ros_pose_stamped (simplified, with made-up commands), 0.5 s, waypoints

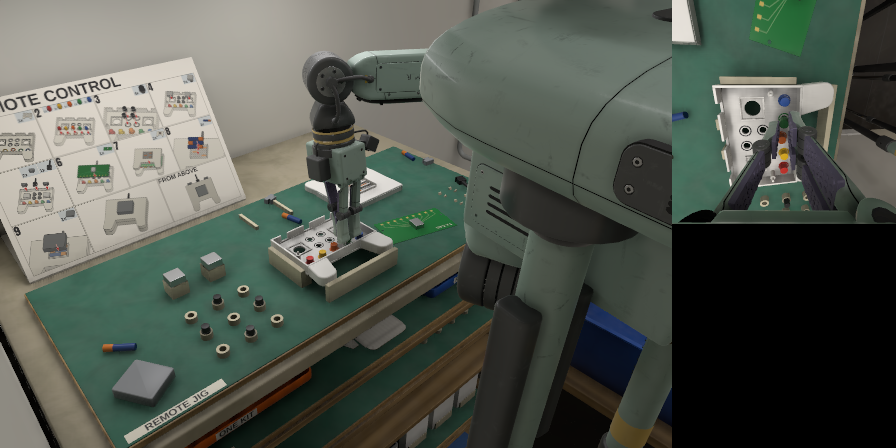R 548 27 72, -13 -2 -99, -98 -15 14, 11. Base. Camera -83 432 551, 72 -44 -53, -53 -85 -1
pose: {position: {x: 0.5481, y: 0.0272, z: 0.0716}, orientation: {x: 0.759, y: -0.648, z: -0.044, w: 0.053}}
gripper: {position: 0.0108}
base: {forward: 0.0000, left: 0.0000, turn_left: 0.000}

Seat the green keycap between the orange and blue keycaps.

pose: {position: {x: 0.5470, y: 0.0273, z: 0.0645}, orientation: {x: 0.756, y: -0.651, z: -0.044, w: 0.052}}
gripper: {position: 0.0082}
base: {forward: 0.0001, left: 0.0000, turn_left: 0.000}
